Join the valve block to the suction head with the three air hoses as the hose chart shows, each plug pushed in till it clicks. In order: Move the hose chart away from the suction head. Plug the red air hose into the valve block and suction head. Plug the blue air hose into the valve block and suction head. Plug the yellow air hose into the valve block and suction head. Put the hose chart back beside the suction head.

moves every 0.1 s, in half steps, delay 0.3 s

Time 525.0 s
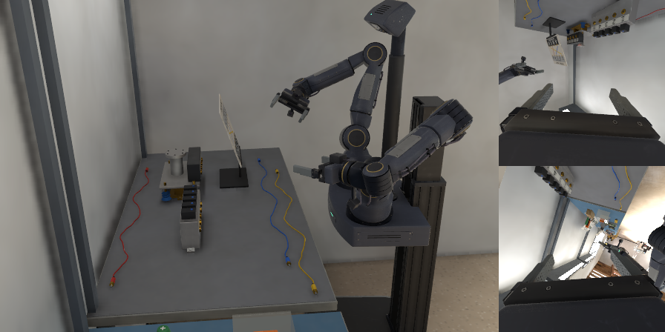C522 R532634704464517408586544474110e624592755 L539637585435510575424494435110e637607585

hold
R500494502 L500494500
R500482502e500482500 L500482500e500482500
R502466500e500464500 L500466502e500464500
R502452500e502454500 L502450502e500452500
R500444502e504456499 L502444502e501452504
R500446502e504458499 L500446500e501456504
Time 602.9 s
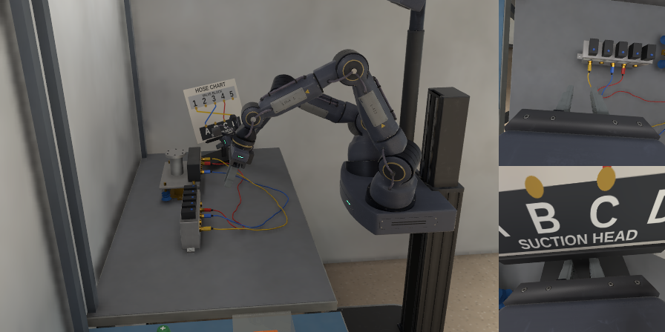C522 R463698796440551561572500570024e532613714 L479662606464593498494500600032e572574609

R522482494500466502500
R520484494500464502500
R518490494500462502500
R520498492500462502500
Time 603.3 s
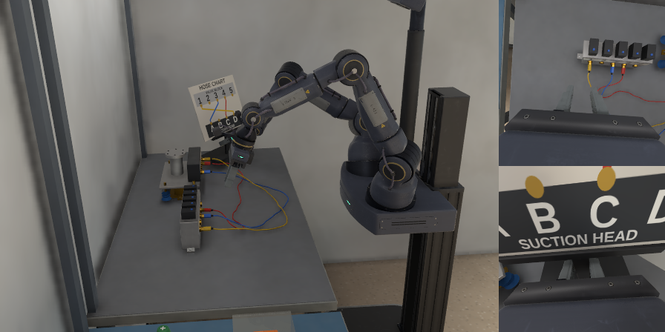C522 R466694795429550550558500582024e539603728 L479662606464593498494500600032e572574609

R522504490500464504500
R524506488500466504500
R522506490500470502500
R520508490500472502500
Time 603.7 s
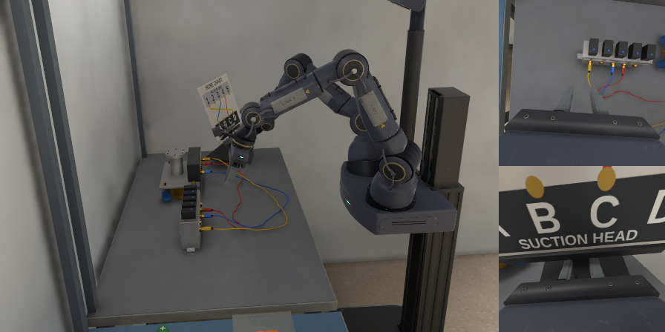C522 R470693794419551529533500594024e549599745 L479662606464593498494500600032e572574609

R518508490500476502500
R518510492500480502500
R516510494500482502500
R514514494500486500500
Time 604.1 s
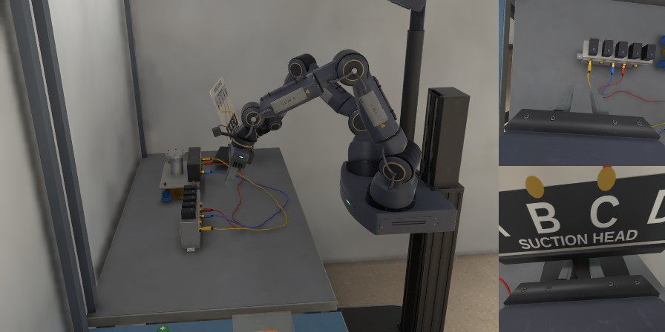C522 R475696792414550507508500600024e553602755 L479662606464593498494500600032e572574609

R510516496500492500500
R506516498500496502500
R504514494
R504506476
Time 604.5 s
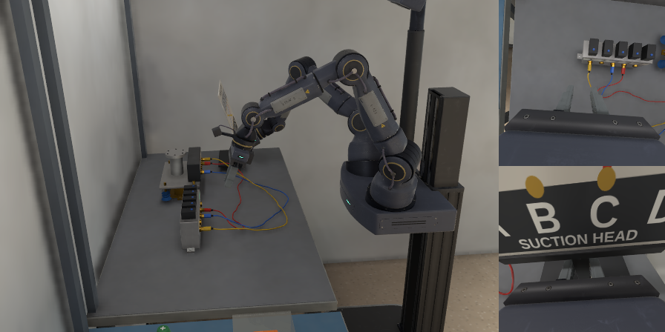C522 R477700791414550497497500600024e553605757 L479662606464593498494500600032e572574609

R504502456
R504496448
R506494454
R506492458
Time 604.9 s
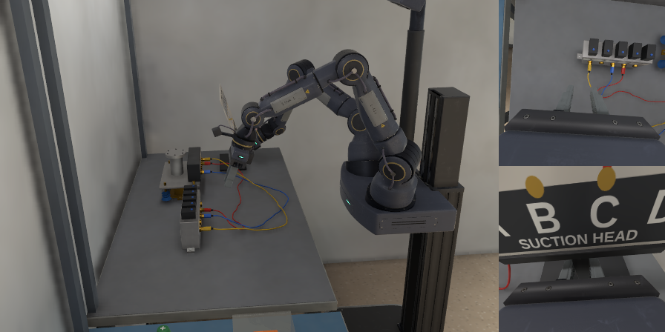C522 R478704790414550496495500600024e552607758 L479662606464593498494500600032e572574609

R506494458
R504494456498500502500
R504494456
R504494458
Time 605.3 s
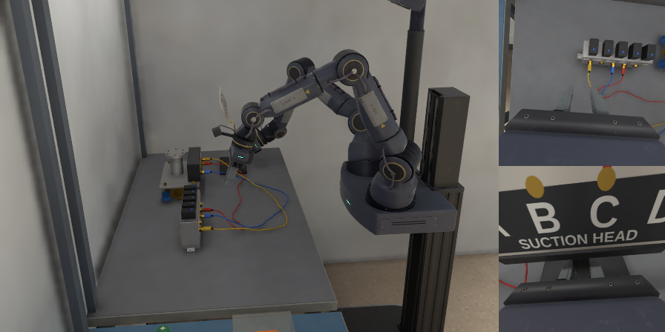C522 R478704780413550496495500600024e552604755 L479662606464593498494500600032e572574609

R504494458
R506494458
R506494456
R506494456
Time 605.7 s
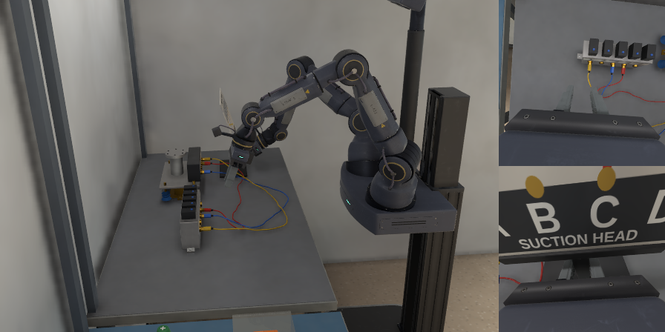C522 R478704771413550496495501600024e551602752 L479662606464593498494500600032e572574609

R504494458
R504492458
R504494458
R504496466
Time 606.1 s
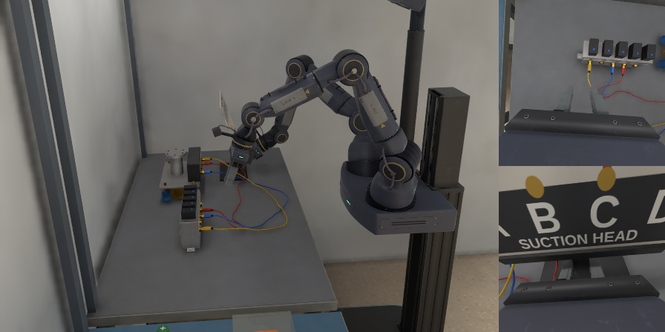C522 R479704763413550496495501600024e550601749 L479662606464593498494500600032e572574609

R504498476e488502484
Re492502488
R504496494
hold
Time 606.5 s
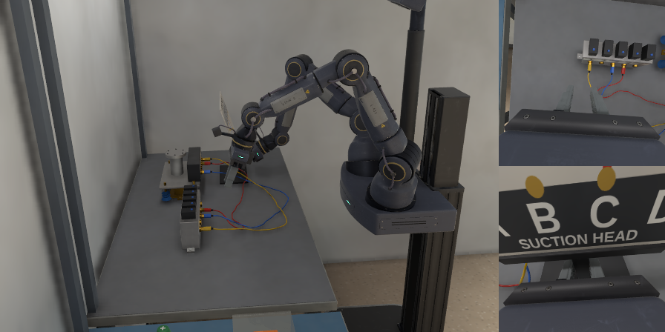C522 R479704755413550496495500600024e549600746 L479662606464593498494500600032e572574609

hold
R502498498500500500526
hold
R502498498
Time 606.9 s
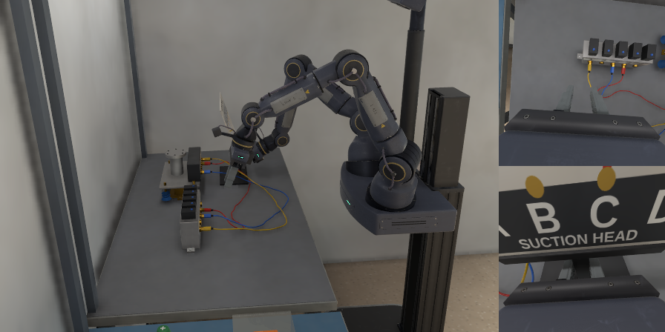C522 R479705754413550496495500600024e548600744 L479662606464593498494500600032e572574609

hold
hold
hold
hold
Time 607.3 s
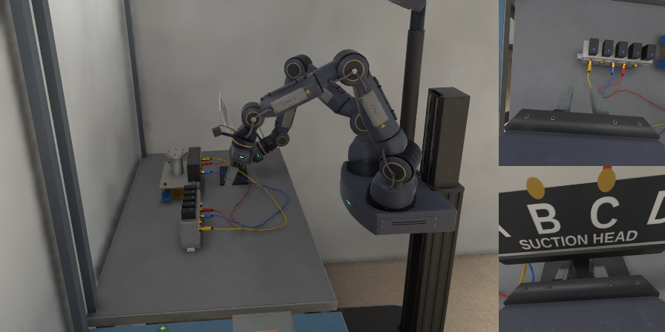C522 R479704754413550496495500600040e548600744 L479662606464593498494500600032e572574609

hold
hold
hold
R504496500
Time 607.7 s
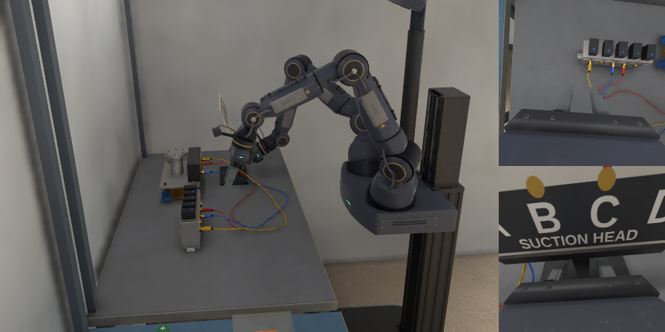C522 R479705753413550496495500600050e548600744 L479662606464593498494500600032e571574609

R516488500
R534480500
R552468502
R566460502
R574456504
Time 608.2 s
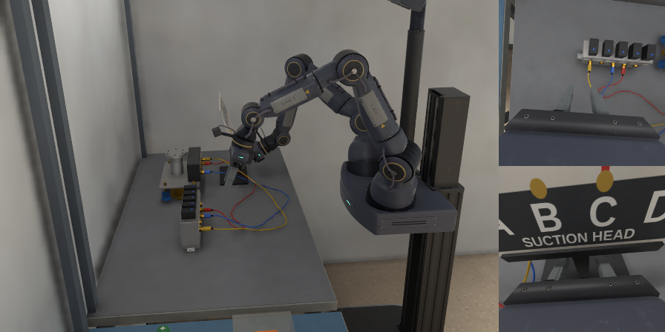C522 R481703754413550496495500600050e549599744 L479662606464593498494500600032e571574609

R572460502
R568462502
R556466500
R534470500
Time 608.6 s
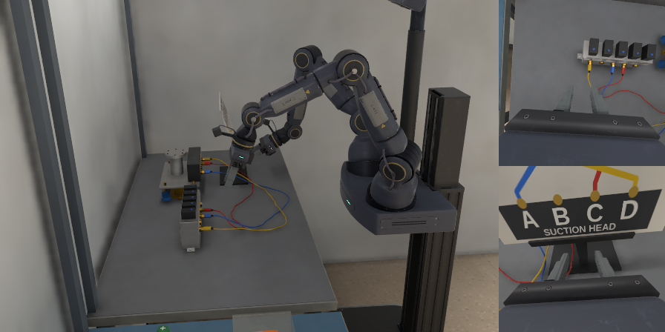C522 R495696754414550496495500600050e557591746 L479662606464593498494500600032e571574609

R512474500
R494478500
R486482500
R490488500
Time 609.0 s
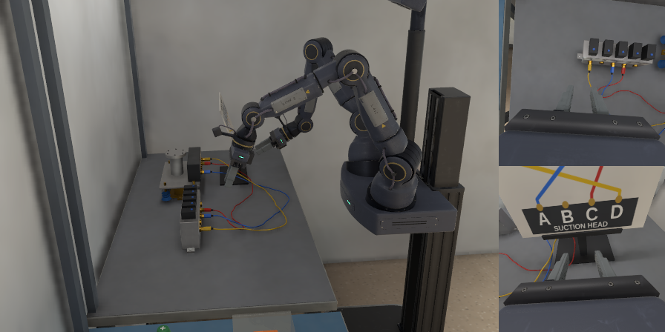C522 R504689754413550496495500600050e567584747 L479662606464593498494500600032e571574609

hold
hold
hold
hold
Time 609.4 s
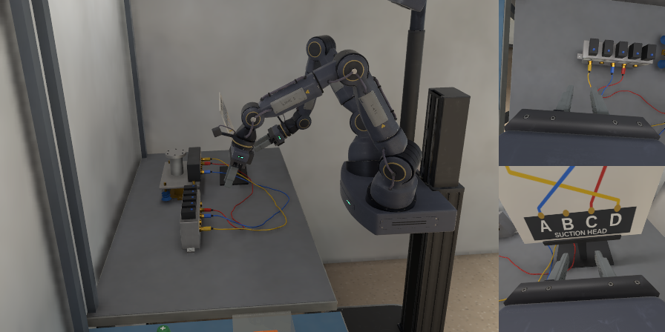C522 R502686755413550496495500600050e570581746 L479662606464593498494500600032e571574609

hold
R502500498
hold
hold
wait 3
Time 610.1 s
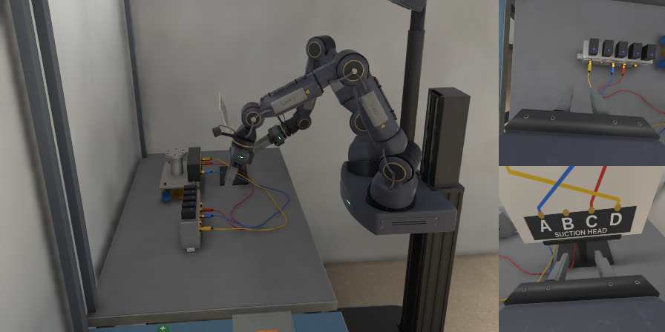C522 R502687755414550496495500600050e570581746 L479662606464593498494500600032e571574609

hold
hold
hold
hold
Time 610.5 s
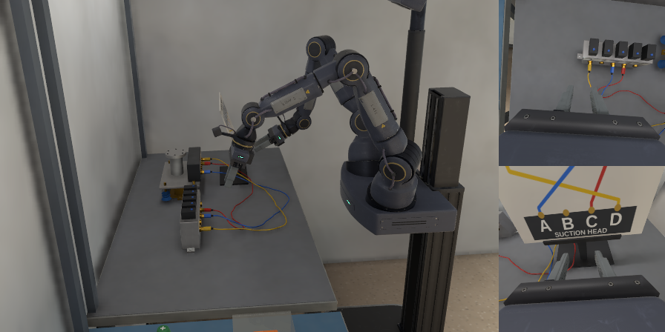C522 R502687755413550496495500600050e570581746 L479662606464593498494500600032e571574609

hold
hold
hold
hold
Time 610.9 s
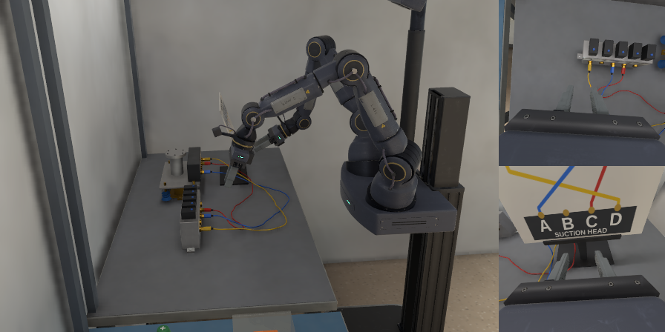C522 R502687755413550496495500600050e570581746 L479662606464593498494500600032e571574609

done
